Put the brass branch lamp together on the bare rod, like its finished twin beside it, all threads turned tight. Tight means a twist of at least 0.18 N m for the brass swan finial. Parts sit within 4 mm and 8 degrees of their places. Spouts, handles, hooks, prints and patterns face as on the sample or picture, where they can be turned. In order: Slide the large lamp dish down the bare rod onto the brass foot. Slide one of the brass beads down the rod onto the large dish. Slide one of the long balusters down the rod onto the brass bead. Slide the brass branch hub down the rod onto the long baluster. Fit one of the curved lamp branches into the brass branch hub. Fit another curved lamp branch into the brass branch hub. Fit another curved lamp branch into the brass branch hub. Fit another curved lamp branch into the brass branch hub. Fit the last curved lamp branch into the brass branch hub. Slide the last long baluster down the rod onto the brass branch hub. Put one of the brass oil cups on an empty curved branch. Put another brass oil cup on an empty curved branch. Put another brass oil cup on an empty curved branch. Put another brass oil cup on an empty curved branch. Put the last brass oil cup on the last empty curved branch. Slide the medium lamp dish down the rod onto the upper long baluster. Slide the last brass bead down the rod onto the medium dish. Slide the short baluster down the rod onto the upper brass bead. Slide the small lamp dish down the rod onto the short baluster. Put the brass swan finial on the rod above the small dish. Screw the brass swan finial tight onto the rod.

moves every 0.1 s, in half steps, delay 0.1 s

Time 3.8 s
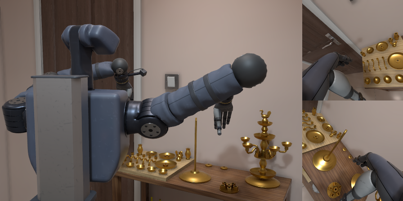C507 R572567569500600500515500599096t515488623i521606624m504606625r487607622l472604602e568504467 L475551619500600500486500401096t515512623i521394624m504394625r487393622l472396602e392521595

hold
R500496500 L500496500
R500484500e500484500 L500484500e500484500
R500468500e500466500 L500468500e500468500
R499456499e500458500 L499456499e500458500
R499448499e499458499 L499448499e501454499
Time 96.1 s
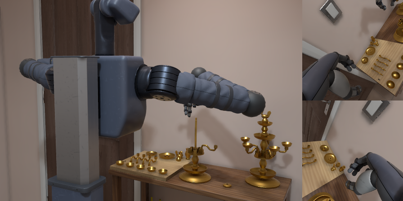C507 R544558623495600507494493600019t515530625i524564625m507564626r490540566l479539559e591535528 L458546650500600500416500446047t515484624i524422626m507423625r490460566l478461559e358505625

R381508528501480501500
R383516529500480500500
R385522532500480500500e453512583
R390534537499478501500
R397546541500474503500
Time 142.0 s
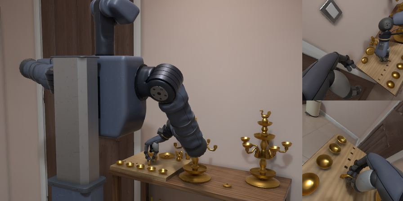C507 R502620638492600497415495552003t515538624i523556625m506555625r490541557l478541552e545580553 L458547650500600500416500446047t515484624i524422626m507423625r490460566l478461559e358505625

R501480499
R500478500m500492496r500502499
R499470499500498500500
R496460496500496500500
R486444486501490499500
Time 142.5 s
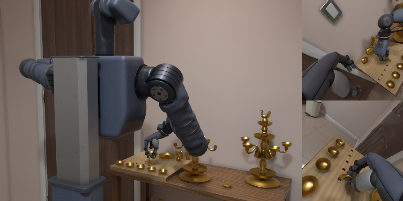C507 R502614638492600498414495552003t515538624i523556625m507555625r490543556l478542551e546579553 L458547650500600500416500446047t515484624i524422626m507423625r490460566l478461559e358505625

R475428472501480499500
R468416456501468499500
R470408448501460499500
R492408446501454499500e540454526
R516410448501452499500e549444524
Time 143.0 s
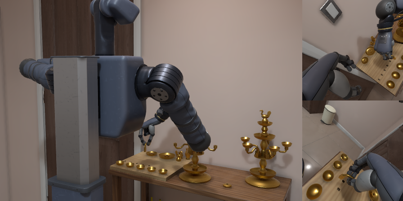C507 R496594629494600498405495531003t515538624i523556625m507555625r490543556l478542550e550574557 L458546650500600500416500446047t515484624i524422626m507423625r490460566l478461559e358505625

R548420455501452499500
R572432462501452499500
R592448470501454499500e565432497
R608464478501458499500e583412485
R617484485500466500500e576416475
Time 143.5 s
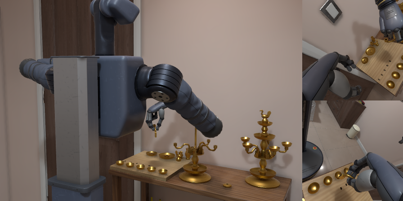C507 R510574617497600499401497486003t515538624i523556625m507555625r490543556l478542550e564559560 L458546650500600500416500446047t515484624i524422626m507423625r490460566l478461559e358505625

R620498488500474500500m498491496e561432470
R616510492500480500500e548444469
R605516495500484500500e535454473
R581518496500490500500e523468483
R554518497501494499500e513484487
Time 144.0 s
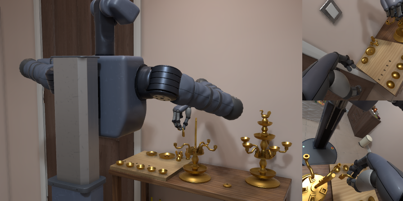C507 R541574614497600500407497463003t515538624i523556625m505555625r490543556l478542550e580541552 L458546650500600500416500446047t515484624i524422626m507423625r490460566l478461559e358505625

R528514497
R510512499
hold
R500502500
hold
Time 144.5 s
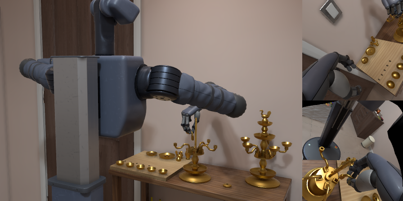C507 R549578614498600500408498461003t515538624i523556625m505555625r490543556l478542550e582540551 L458546650500600500416500446047t515484624i524422626m507423625r490460566l478461559e358505625

hold
R501506501500496503500
R503514503497494506500t500515495
R501526504496494504500
R500534503497494503500
R501530501
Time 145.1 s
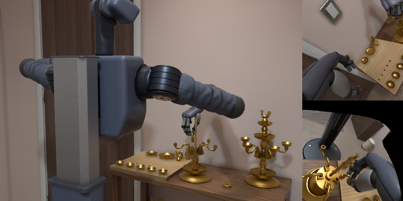C507 R549581614495600498410495458003t514537624i523556625m505555625r490543556l478542550e580541552 L458546650500600500416500446047t515484624i524422626m507423625r490460566l478461559e358505625

R501520499
R499514499
R500510500
R500506500
hold
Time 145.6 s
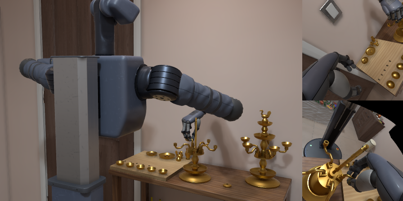C507 R549587614494600498410494456003t514537624i523556625m505555625r490543556l478542550e579543553 L458546650500600500416500446047t515484624i524422626m507423625r490460566l478461559e358505625

hold
R500498500
hold
R500504500
R500512500
R500516500
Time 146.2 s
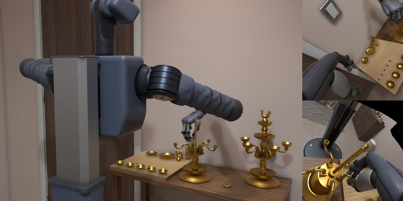C507 R549588614494600498410494456003t514537624i523556625m505555625r490543556l478542550e579544553 L458546650500600500416500446047t515484624i524422626m507423625r490460566l478461559e358505625

R500514500
R500508500
hold
hold
Rt500511496i499495498m500493496
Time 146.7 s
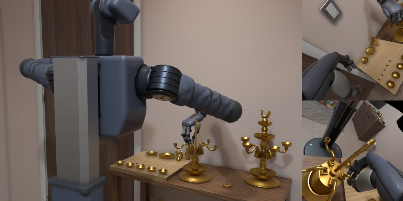C507 R549591614494600498410494456003t514537624i523556625m505555625r490543556l478542550e578545553 L458546650500600500416500446047t515484624i524422626m507423625r490460566l478461559e358505625

Rt500504499i500498500m500498499
Rt500499500i500501500m500501500
Rt500498500i500502500m500502500
Rt500497500i500504500m500503500
Rt500496500i500504500m500504500
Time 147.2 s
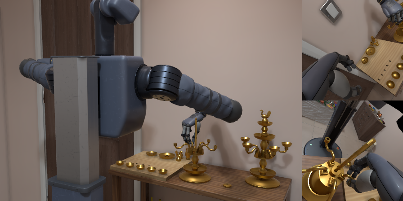C507 R549591614494600498410494456008t514535625i523558625m505557625r490543556l478542550e578545553 L458546650500600500416500446047t515484624i524422626m507423625r490460566l478461559e358505625

Rt501495500i500505500m500506500r500498504l500498504
Rr500499503l500499503
Rm501503500r500498506l501498505
Rr500499504l501499503
Rr500500504
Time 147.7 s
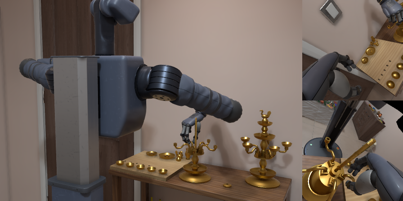C507 R549591614494600498410494456019t515530625i523563625m506563625r490541561l478540555e578545553 L458546650500600500416500446047t515484624i524422626m507423625r490460566l478461559e358505625

R499488499r500500502l500500502
R499476499500504500500r500500502
R494474506497518500500r500500502l500500502
R487478513496534499500i500501500m500501500r500500502
R483482517494548497500r500499501l500500502e513494482
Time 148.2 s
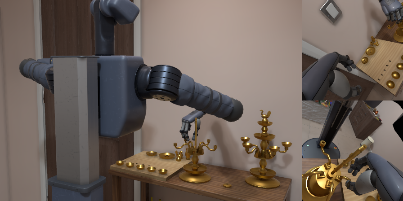C507 R548586615494600497406494465019t515530625i523563625m506564625r490541565l478539558e579544552 L458546650500600500416500446047t515484624i524422626m507423625r490460566l478461559e358505625

R480486520493558499500t500499500i500501500m500501500r500499501
R479490521492564500500m500501500
R479492521492564500500t500499500i500501500m500501500l501500500
R482494521492564500500
R482494521493564501500t500499500i500501500m500501500
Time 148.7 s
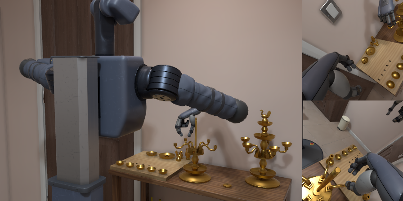C507 R543583621493599493402495521021t515529625i523565625m506565625r490540566l479539560e582544546 L458546650500600500416500446047t515484624i524422626m507423625r490460566l478461559e358505625

R482496521493566504500e513500470
R484498521493566504500t500499500i500501500m500501500e513496473
R486500520492564506500
R487502518493564507500t500499500i500501500m500501500
R487504518496564507500
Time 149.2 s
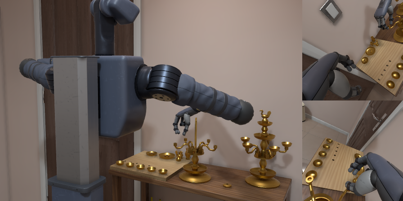C507 R538582627484598492433496574024t515528625i523566625m506566625r490540566l479539560e585544540 L458546650500600500416500446047t515484624i524422626m507423625r490460566l478461559e358505625

R489506520496564507500t500499500i500501500m500501500
R489506520494566508500
R491508520496566510500t500499500i500501500m500501500
R493510518499564510500
R493510518500564508500t500499500i500501500m500501500
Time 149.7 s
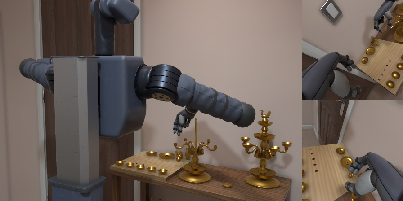C507 R535584632474597500489497599026t514526625i523568625m506568625r490540566l479539560e586546536 L458546650500600500416500446047t515484624i524422626m507423625r490460566l478461559e358505625

R494510520500566508500
R496512521501566510500t501498500i500501500m500501500
R499514521501566510500e473534524
R500512523503566508500i500501500m500501500
R501512524504566507500
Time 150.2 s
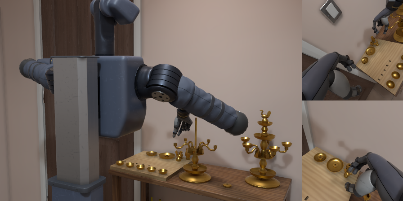C507 R534588639472594520554498584030t515524625i524569625m506569625r490540566l479539560e578557541 L458547650500600500416500446047t515484624i524422626m507423625r490460566l478461559e358506625

R501512524504566507500t500499500i500501500m500501500
R503514525506564506500
R506514528507564504500t500499500i500501500m500501500e448528547
R510516530507566504500t500499500i500501500e445522549
R513518530507566504500t500498500i500502500m500502500e439520549
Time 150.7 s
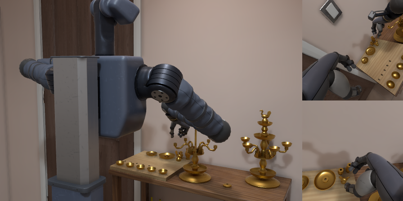C507 R536591647486591540593499537032t515523625i524570625m506570625r490540566l479539560e564565553 L458546650500600500416500446047t515484624i524422626m507423625r490460566l478461559e358505625

R517522531508564503500m500501500e436516549
R524526533510564501500m500501500e435510548
R532532533508562500500t500499500i500501500m500501500e435506548
R540538534508560500500t500499500e435498548
R541540533508556500500e441490545
